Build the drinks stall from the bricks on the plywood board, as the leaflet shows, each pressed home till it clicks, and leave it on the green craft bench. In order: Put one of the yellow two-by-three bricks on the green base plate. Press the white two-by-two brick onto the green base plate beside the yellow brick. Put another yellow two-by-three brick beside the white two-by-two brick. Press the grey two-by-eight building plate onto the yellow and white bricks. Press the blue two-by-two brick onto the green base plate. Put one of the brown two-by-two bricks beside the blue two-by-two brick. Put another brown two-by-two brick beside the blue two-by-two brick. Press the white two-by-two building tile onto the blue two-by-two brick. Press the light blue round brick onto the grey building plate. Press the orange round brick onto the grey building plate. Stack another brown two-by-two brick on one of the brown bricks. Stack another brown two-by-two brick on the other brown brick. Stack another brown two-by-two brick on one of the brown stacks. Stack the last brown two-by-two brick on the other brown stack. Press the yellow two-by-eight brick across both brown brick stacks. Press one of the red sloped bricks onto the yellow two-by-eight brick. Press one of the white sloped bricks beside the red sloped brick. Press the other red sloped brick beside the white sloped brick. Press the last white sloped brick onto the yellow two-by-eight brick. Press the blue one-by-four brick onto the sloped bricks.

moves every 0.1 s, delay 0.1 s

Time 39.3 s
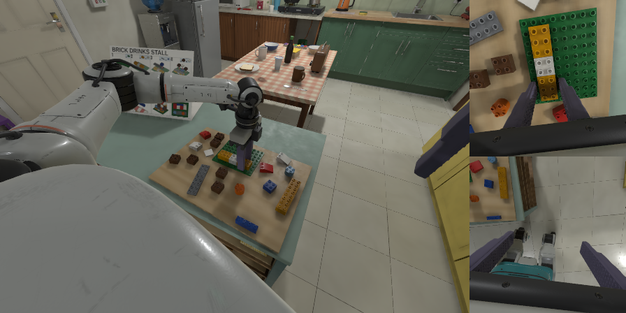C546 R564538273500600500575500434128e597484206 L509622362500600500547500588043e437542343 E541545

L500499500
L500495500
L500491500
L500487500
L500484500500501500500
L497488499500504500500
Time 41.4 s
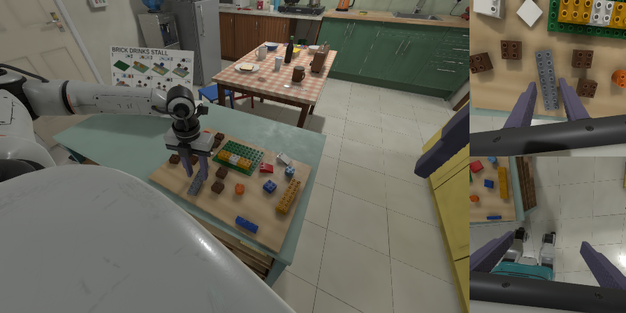C546 R564538273500600500575500434128e597484206 L470620347500600500597500475043e399538324 E541545

hold
hold
L501503500
L501505501
L500507501
L500508500
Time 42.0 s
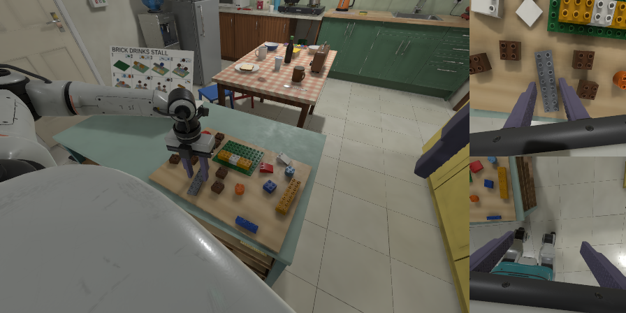C546 R564538273500600500575500434128e597484206 L470622347500600500597500475043e400538325 E541545

L500507500
L500505500
hold
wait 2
L500500500500500500477
hold
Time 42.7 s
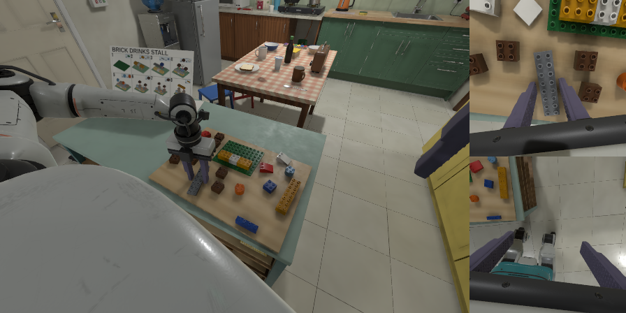C546 R564538273500600500575500434128e597484206 L470625347500600500597500475043e400539325 E541545

hold
hold
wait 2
L501497500
L501492501500499500500
L506484504500493500500
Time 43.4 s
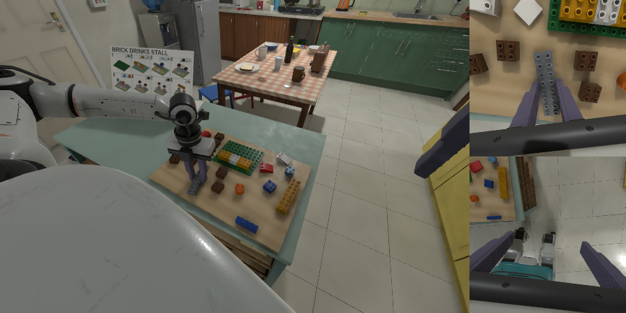C546 R564538273500600500575500434128e597484206 L470624347500600500597500475031e400539325 E541545

L513476508500484500500
L521476514500474500500
L529484519499464500500e527498521
L534492522499458500500e535498524
L537497524501455500500e537499522
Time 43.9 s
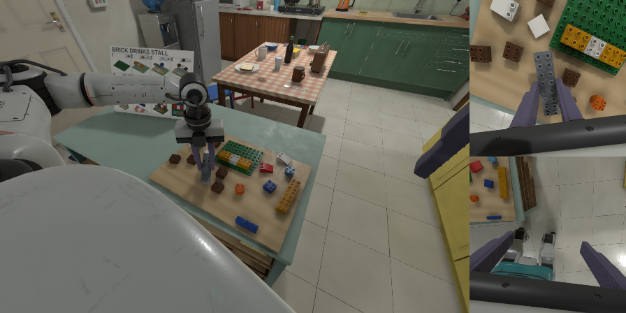C546 R564538273500600500575500434128e597484206 L479615353500600500599500514031e407539331 E541545

L536501523501455500500
L534503522501457500500
L528505519501464499500
L521505514501474499500
L512504508501485499500
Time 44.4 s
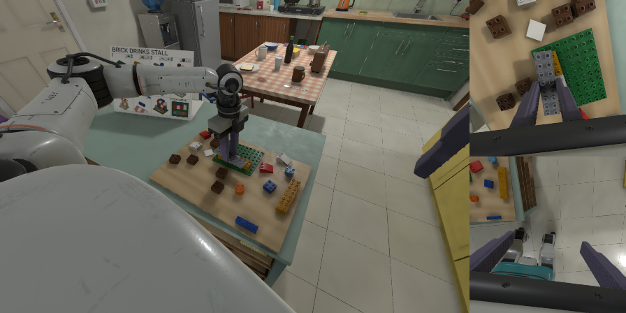C546 R564538273500600500575500434128e597484206 L497615365499600499560501580031e427539340 E541545

L505503503501493500500
hold
hold
hold
hold
L499503500
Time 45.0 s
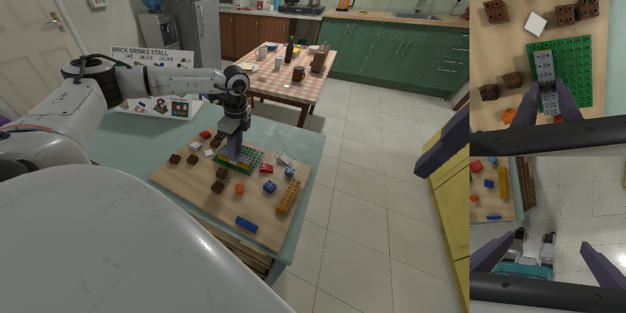C546 R564538273500600500575500434128e597484206 L500616367500600500548500588031e430540342 E541545

L499505500
L500504501
hold
L500502501
L499502500
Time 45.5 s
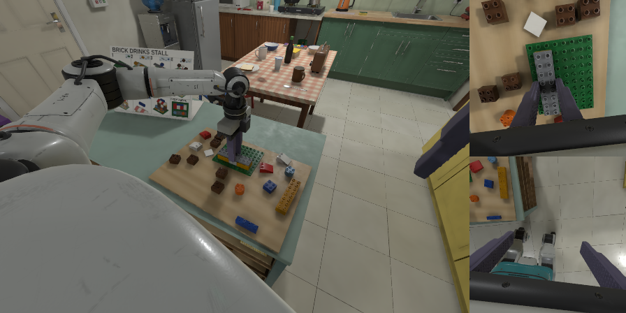C546 R564538273500600500575500434128e597484206 L500617367500600500548500588031e430540342 E541545

L499504500
L500507500
L500509500
L500511500
L500512500
L500511500
L499508500
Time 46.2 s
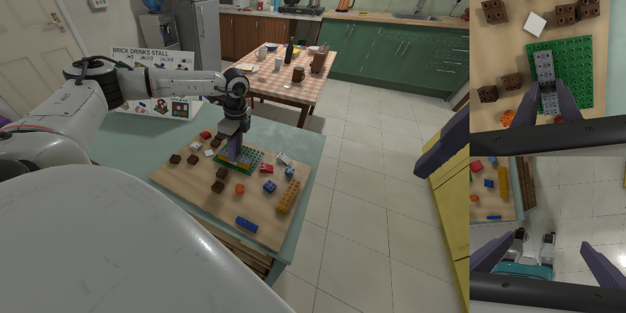C545 R564538273500600500575500434128e597484207 L500617368500600501548499588031e431541342 E541545

L500506500
L500505500
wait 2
L500503500
L500501500
hold
